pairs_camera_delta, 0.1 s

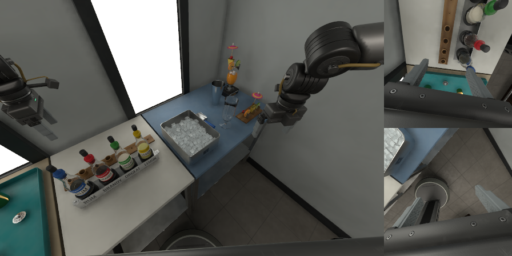R 289 14 512, 0 68 73, 99 -11 10, 110. L -478 1 476, 0 68 73, 57 60 -56, 80. Base. Camera 668, 0 -68 -74

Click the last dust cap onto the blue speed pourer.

done
